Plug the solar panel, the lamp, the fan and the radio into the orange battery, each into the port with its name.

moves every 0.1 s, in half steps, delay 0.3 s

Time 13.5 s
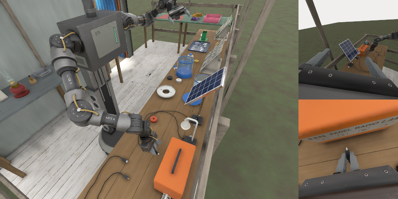C543 R507699346530594485456500410012e428614352 L558567526521519404406532486110e497589621

hold
hold
R504500496
R509500491
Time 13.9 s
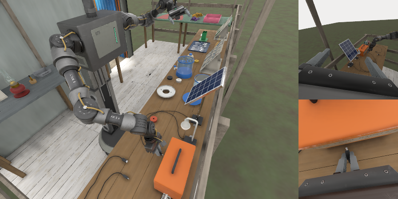C543 R510700345531594485456500410012e430613354 L558567526521519404406532486110e497589621

R513500491
R511500493500500498500
R511500493
R511500493
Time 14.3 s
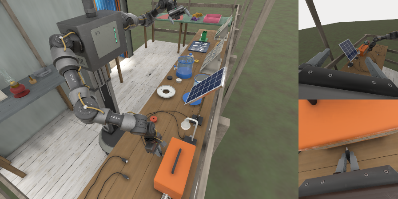C543 R511700344531594485456500410012e432613354 L558567526521519404406532486110e497589621

R513500493
R515500491
R519500490
R521500488
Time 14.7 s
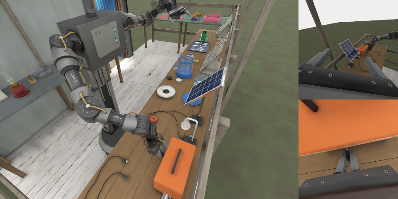C543 R514700343531594485456500410012e434613356 L558567526521519404406532486110e497589621

R519500488500502498500
R515500493 L504502498
R508500495
R502500498
